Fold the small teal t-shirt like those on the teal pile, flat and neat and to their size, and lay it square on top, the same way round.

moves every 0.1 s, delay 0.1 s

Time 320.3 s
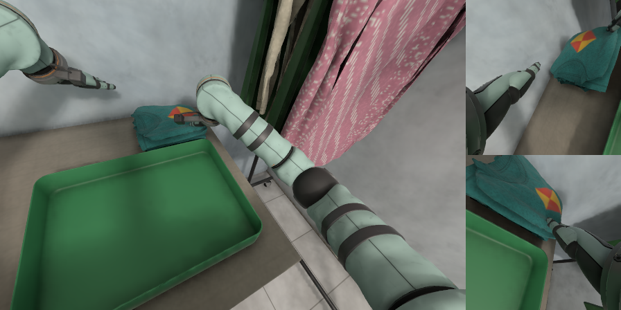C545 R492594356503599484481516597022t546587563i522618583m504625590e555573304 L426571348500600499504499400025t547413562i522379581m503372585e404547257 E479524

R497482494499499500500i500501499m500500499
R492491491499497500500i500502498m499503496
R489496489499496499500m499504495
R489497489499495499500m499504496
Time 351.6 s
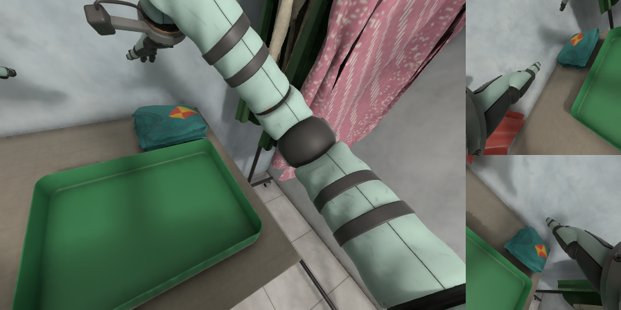C545 R470545336500600501453499588025t546587563i522621582m504629585e539546307 L415546304500600501509501400024t547413562i522379581m503373589e380534224 E479524

L501497497
hold
L501498500
hold
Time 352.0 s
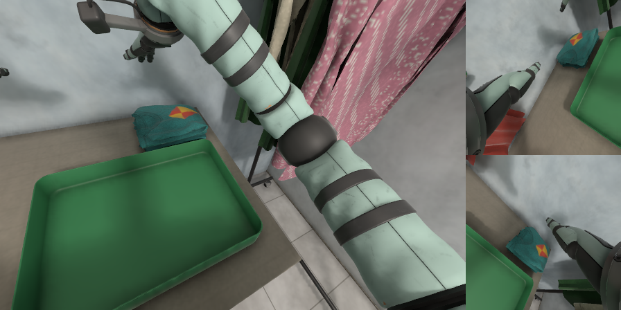C545 R470544336500600501453499588025t546587563i522621582m504629585e539546306 L415546304500600501509500400024t547413562i522379581m503373589e380533224 E479524

hold
hold
R502498499
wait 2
Li500501500m500499499
Lt508506504i499504505m500502502
Lt519527517i498514513m500508506
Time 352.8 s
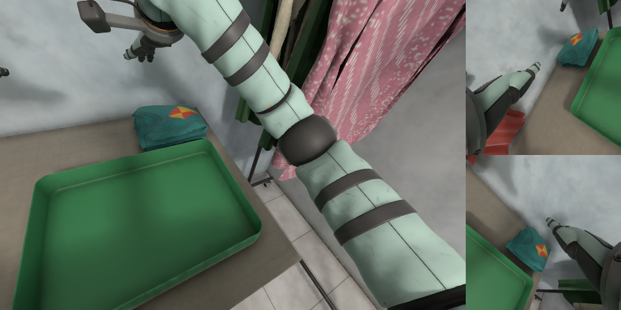C545 R470544336500600501453499588025t546587563i522621582m504629585e539546307 L415546304500600501509500400024t547413562i522380582m503373589e380533224 E479524

Lt513552532i497521517m500521513
Lt486572539i497523516m500530514
Lt451575528m500527509
Lt455552515i498512506m500518505
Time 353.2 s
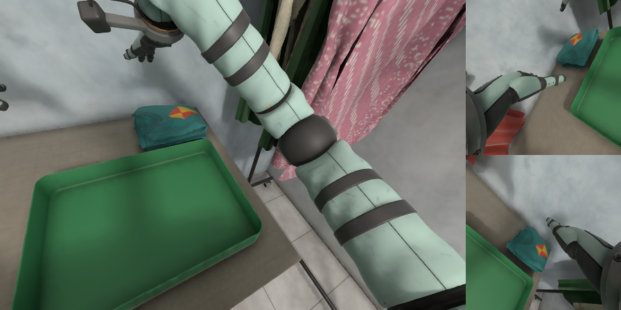C545 R470544336500600501453499588025t546587563i522621582m504629585e539546307 L415546304500600501509500400056t557468597i519401600m503397603e380533224 E479524

Lt467529501i499507503
Lt487514497m500503501
Ri500501498 Lt493507498
Rt509494503i499497503m500498502
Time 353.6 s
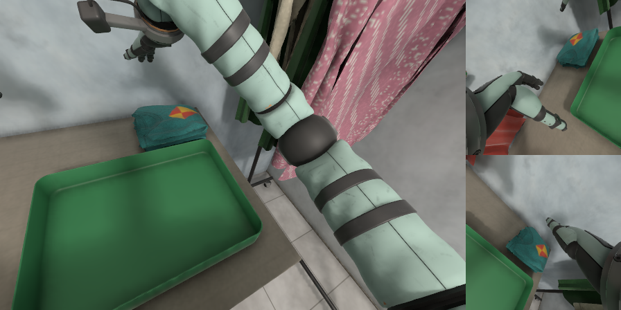C545 R470544336500600501453499588025t546587563i522621582m504629585e539546307 L415546304500600501509500400081t515508604i518410604m504410606e380533224 E479524

Rt519473517i498487512m500489510
Rt513447532i497478518m500477516
Rt485426539i496472519m500468516
Rt452423527m500473511
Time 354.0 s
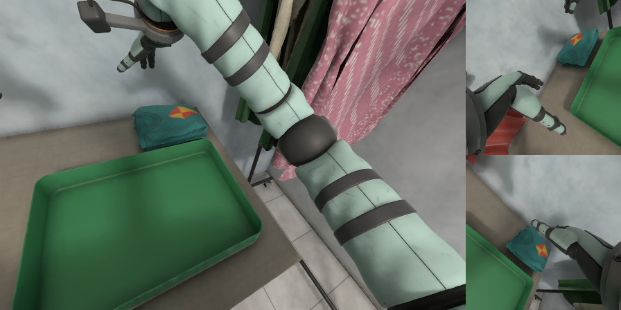C545 R470544336500600501453499588041t564556583i520606595m504614598e539546307 L415546304500600501509500400081t513510603i518410604m504410606e380533224 E479524

Rt456447513m500482505
Rt468470500
hold
Rt493495498
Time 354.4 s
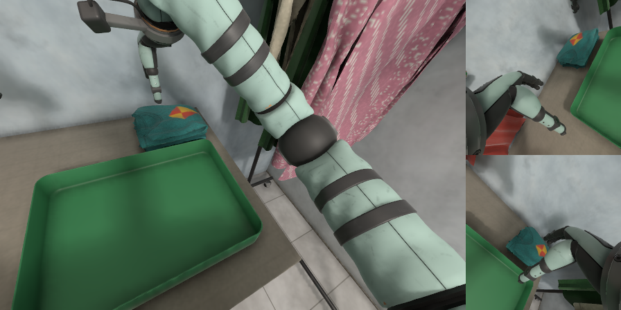C545 R470544336500600501453499588081t518493604i518590604m504591605e539546307 L415546304500600501509500400081t513510603i518410604m504410606e380533224 E479524

hold
hold
hold
hold
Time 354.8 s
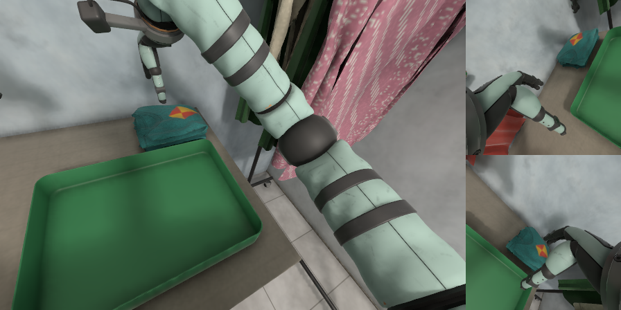C545 R470544336500600501453499588081t513490603i518590604m504590605e539546307 L415546304500600501509500400081t513510603i518410604m504410606e380533224 E479524

hold
hold
hold
hold
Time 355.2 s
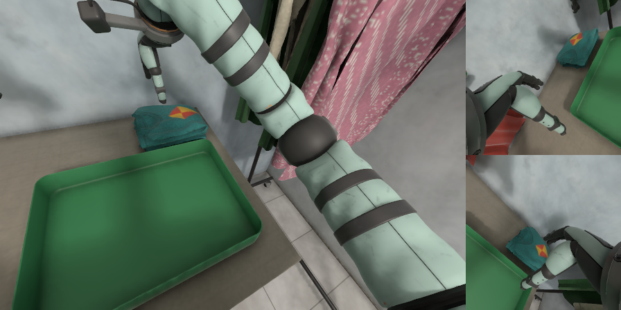C545 R470544336500600501453499588081t513489603i518590604m504590605e539546307 L415546304500600501509500400081t513510603i518410604m504410606e380533224 E479524

hold
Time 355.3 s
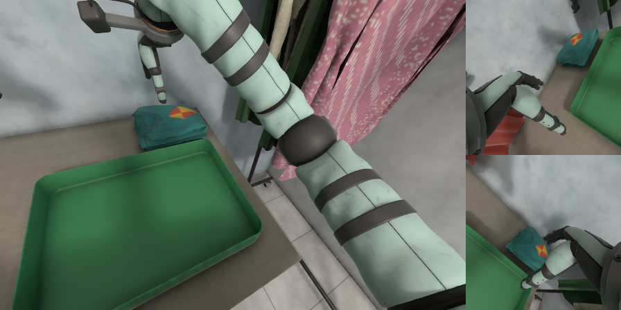C545 R470544336500600501453499588081t513489603i518590604m504590605e539546307 L415546304500600501509500400081t513510603i518410604m504410606e380533224 E479524

hold
hold
hold
hold
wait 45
done
